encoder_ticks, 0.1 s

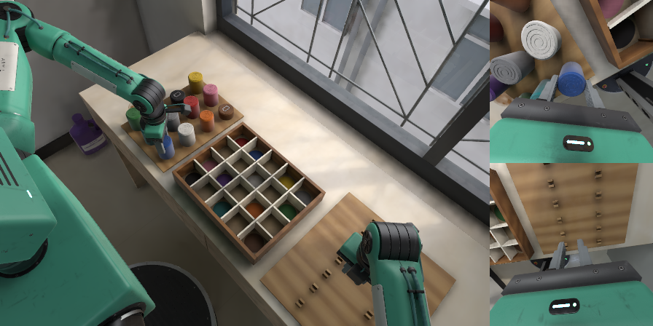R joints 103 71 -96 114 97 -94 43, 503 -382 189, 0 0 -100, 1 -100 0, 25. L joints 111 61 -123 130 89 -73 21, 433 275 81, 0 0 -100, -71 -71 0, 52. Torso joints 566. Base. Camera 191 -337 935, 38 38 -85, 73 -68 2
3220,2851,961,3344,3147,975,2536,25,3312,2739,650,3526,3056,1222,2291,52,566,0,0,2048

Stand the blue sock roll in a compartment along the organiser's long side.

3219,2851,960,3345,3147,975,2536,25,3354,2748,678,3532,3110,1184,2279,44,567,0,0,2048
